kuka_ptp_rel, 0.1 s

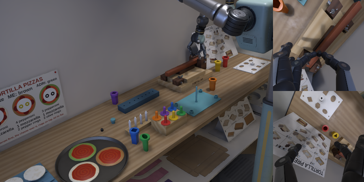R joints 135 56 -129 114 -80 21 12, 473 -341 320, 1 0 -100, -65 76 -1, 94, tips 0 -59 145, 23 103 129, 0 53 147, -23 102 129. L joints 113 7 -119 109 -67 3 43, 484 35 204, 19 12 -98, 81 55 22, 11, tips 0 17 145, 23 -78 145, 0 -11 146, -23 -78 146. Torso joints 868. Base. Camera -710 1543 949, 69 -56 -47, -66 -75 -8

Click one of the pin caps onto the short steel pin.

R: PTP_REL {A1 -0.84, A2 0.28, A3 1.59, A4 2.26, A5 2.30, A6 -0.84, A7 -0.07}
R: GRIP(78.1)
R: SET_thumb({thumb_x 0.0, thumb_y 2.3, thumb_z 0.3})
R: SET_middle({middle_x 0.0, middle_y -3.4, middle_z 0.0})
L: PTP_REL {A1 0.75, A2 -0.40, A3 -0.39, A4 2.26, A5 0.72, A6 -3.22, A7 -3.81}
L: GRIP(0.0)
